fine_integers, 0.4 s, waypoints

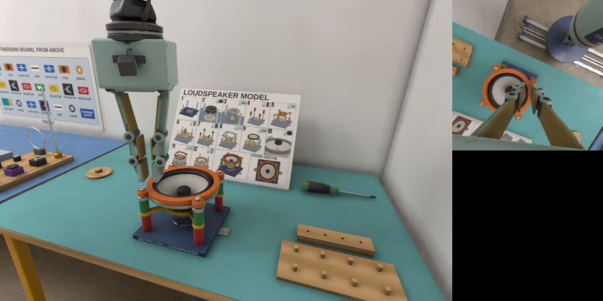R 484 -285 159, 0 0 -100, -26 97 0, 18. Camera 95 -565 375, 89 27 -36, 30 -95 2
48371,-28461,15852,-4121,31126,6,1761

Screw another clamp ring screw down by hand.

49822,-30064,15893,-13640,28288,56,1762
